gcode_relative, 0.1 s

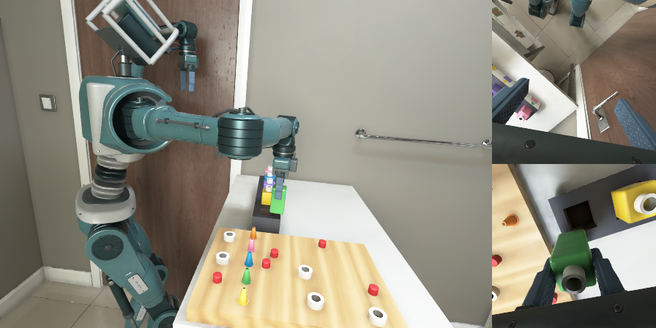R 432 -322 145, 1 0 -100, 63 78 0, 43. L 266 147 427, 0 0 -100, 0 100 0, 110. Base. Camera -46 -980 479, 45 84 -29, 89 -45 7

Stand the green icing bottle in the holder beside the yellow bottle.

T1 G91 G1 X-3.3 Y8.5 Z-2.8 A0.2 B0.2 C1.4 S37.5
